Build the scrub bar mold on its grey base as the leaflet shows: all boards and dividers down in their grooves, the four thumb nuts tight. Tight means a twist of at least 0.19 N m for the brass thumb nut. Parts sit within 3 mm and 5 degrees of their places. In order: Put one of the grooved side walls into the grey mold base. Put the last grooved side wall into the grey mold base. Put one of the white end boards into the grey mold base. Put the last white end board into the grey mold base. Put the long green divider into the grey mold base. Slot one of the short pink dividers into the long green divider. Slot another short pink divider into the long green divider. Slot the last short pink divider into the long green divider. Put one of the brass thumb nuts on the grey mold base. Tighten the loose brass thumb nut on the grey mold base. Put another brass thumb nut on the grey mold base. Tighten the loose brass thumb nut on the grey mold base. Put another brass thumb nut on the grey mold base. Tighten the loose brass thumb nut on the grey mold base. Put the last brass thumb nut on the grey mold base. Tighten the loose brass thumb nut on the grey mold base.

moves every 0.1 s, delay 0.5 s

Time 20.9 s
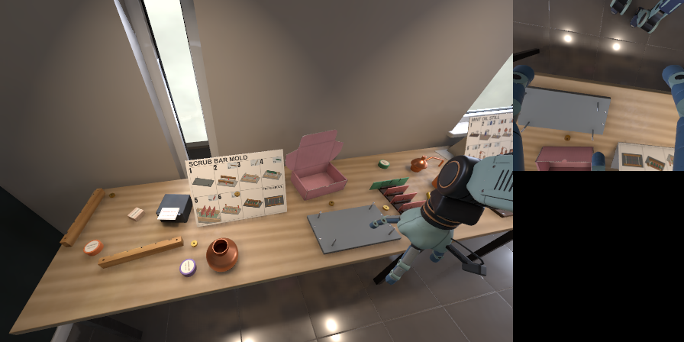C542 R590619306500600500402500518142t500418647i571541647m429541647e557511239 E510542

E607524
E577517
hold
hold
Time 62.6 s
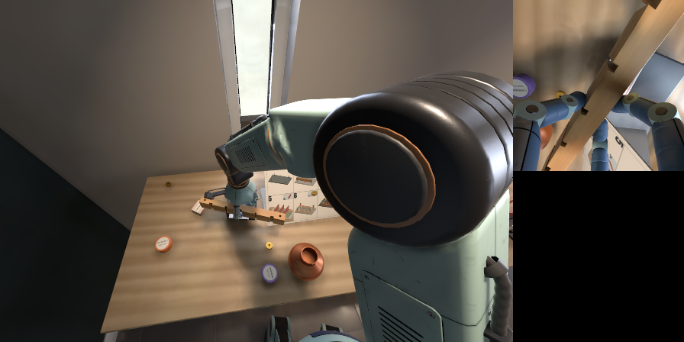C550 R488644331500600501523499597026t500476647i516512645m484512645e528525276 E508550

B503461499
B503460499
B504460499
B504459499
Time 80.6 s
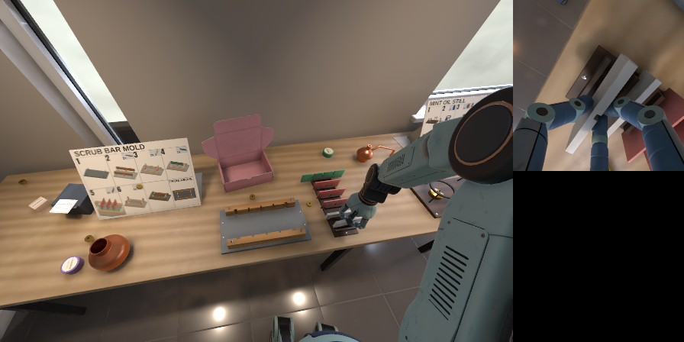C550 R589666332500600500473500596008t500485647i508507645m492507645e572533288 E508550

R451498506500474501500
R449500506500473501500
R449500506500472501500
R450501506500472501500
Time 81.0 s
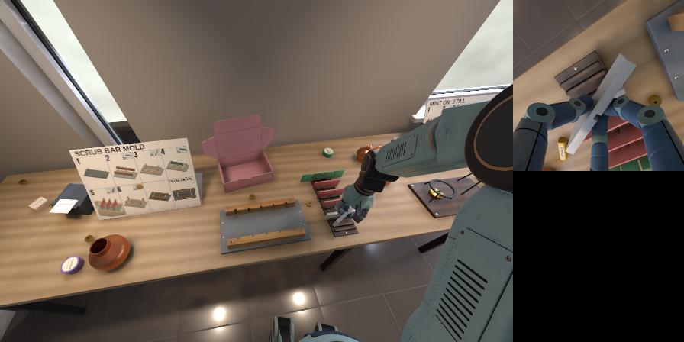C550 R578656334500600501435500576008t500485647i508507645m492507645e566525280 E508550

R452503505500472501500
R458509505500472501500
R465516504500472501500
R478520503500476501500
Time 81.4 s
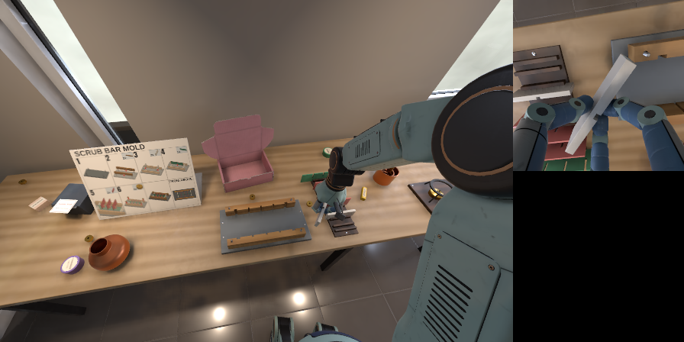C550 R556654336500600500410500544008t500485647i508507645m492507644e557524280 E508550

R491519501500483501500
R498511500501492501500
hold
R500500500
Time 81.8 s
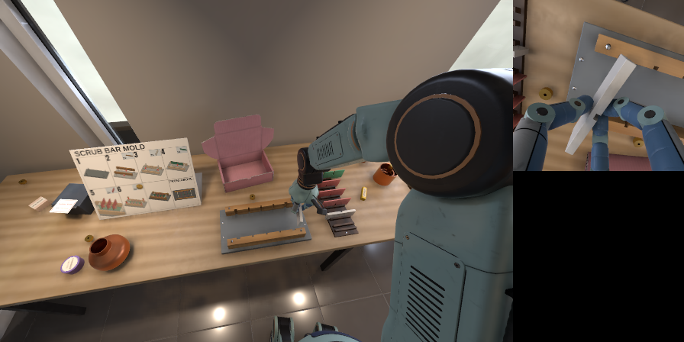C550 R537657339499600499400499502007t500485647i508507645m493507644e548527283 E508550

R500500500500500500500
hold
R499502500500501497500
R499504501501502494500
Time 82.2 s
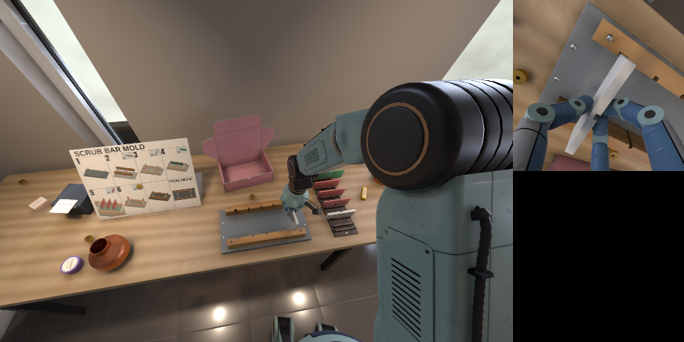C550 R532664339499600499402499480007t500485647i508507645m493507644e544531288 E508550

R498506501501502493500
R498506501501502494500
R499505500
R500505500
R500506500
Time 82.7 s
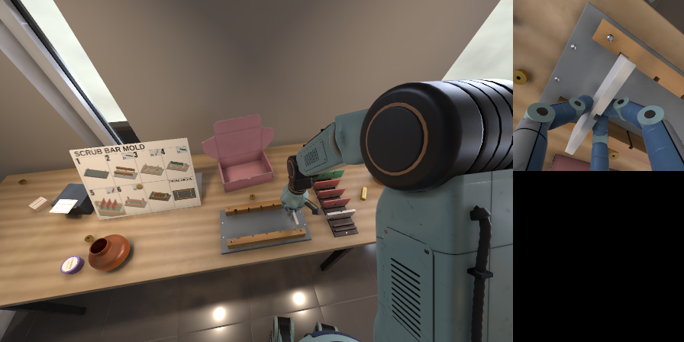C550 R532664339500600500402500481007t500485647i508507645m493507644e544531288 E508550

R500505500
R500505500
R501505500
R501505500
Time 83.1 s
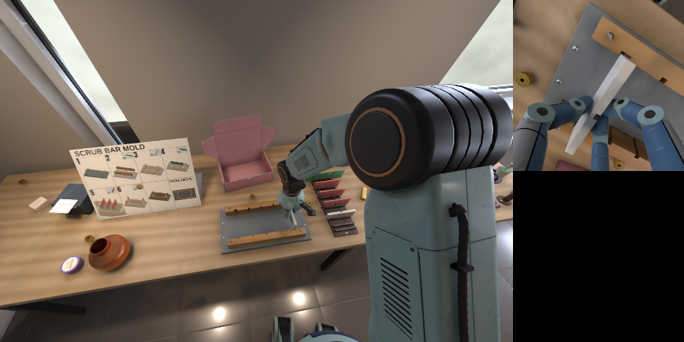C550 R532667339508600501402508483007t500485647i508507645m493507644e541533290 E508550

R500505500
R500505500
R500505500
R501505500
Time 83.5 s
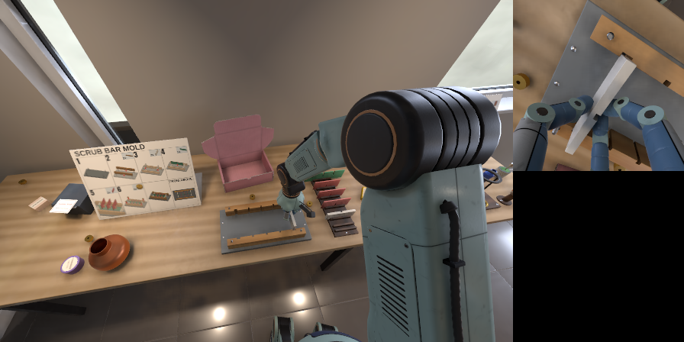C550 R532669339508600501402508484007t500485647i508507645m493507644e541535291 E508550

R501505500
R501505500
R500505500
R500505500
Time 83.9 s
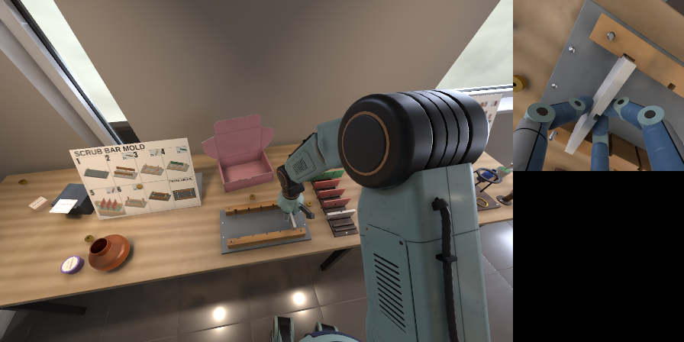C550 R532671339508600501402508483007t500485647i507507645m493507644e540536293 E508550

R500505500
R500505500
R500505500
R500505500
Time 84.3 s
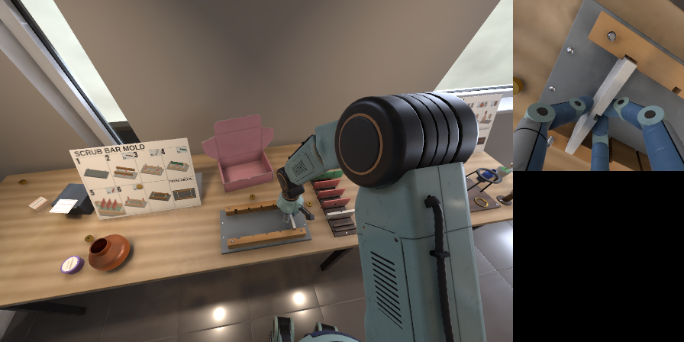C550 R532674339508600501402508483007t500485647i507507645m493507644e540537294 E508550

R500504500
R500500500
hold
R500500500
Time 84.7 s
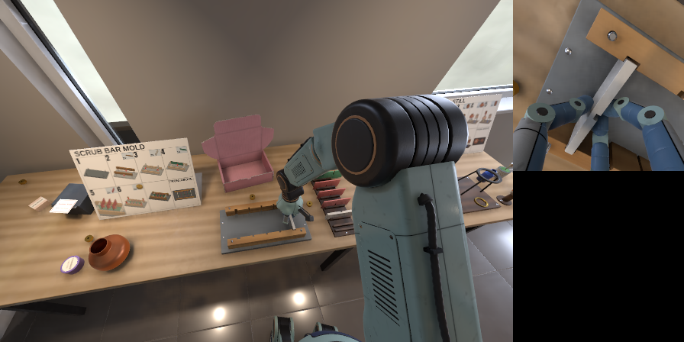C550 R532676339508600501402508484007t500485647i507507645m493507644e540539295 E508550

hold
hold
hold
Rt500505498i498496499m502497499
